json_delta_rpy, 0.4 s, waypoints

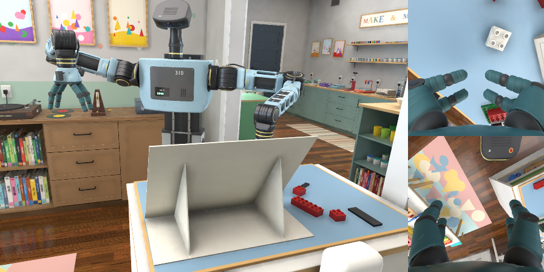R 426 -280 273, 0 0 -100, 0 100 0, 112, tips 19 -66 131, 19 66 131, -19 66 131, -19 -66 131. L 347 399 54, 0 -1 -100, 100 -9 0, 24, tips 19 20 109, 19 -20 109, -19 -20 109, -19 20 109. Base. Camera 1323 351 460, -95 -16 -27, -17 98 3

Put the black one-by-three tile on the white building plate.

{"right": {"position": {"x": -0.1, "y": 0.4, "z": 0.1}, "rotation": {"roll": -0.1, "pitch": -0.1, "yaw": 0.0}}, "left": {"position": {"x": -19.1, "y": 117.6, "z": -1.6}, "rotation": {"roll": 0.7, "pitch": 0.2, "yaw": 49.4}, "thumb": {"thumb_x": 0.0, "thumb_y": 0.3, "thumb_z": -0.3}, "index": {"index_x": 0.0, "index_y": -0.1, "index_z": -0.1}, "middle": {"middle_x": 0.0, "middle_y": -0.1, "middle_z": -0.1}, "ring": {"ring_x": 0.0, "ring_y": -0.4, "ring_z": -0.6}}, "base": {"forward": 0.0, "left": -0.4, "turn_left": 0.0}}
